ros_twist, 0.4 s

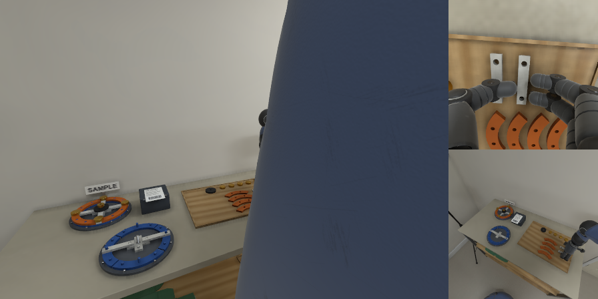R 734 -433 28, 0 0 -100, -98 18 0, 18, tips 0 -21 159, 15 20 161, -15 20 160. Base. Camera 64 229 491, 82 -51 -26, -53 -85 -1

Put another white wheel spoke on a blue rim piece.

twist: {linear: {x: -0.001, y: 0.001, z: -0.036}, angular: {x: 0.00, y: 0.00, z: 0.00}}
gripper: {position: 0.018}
thumb: {thumb_x: 0.000, thumb_y: 0.000, thumb_z: 0.000}
index: {index_x: 0.000, index_y: 0.000, index_z: 0.000}
middle: {middle_x: 0.000, middle_y: 0.000, middle_z: 0.000}
cmd_vel: {linear: {x: 0.000, y: 0.000}, angular: {z: 0.000}}
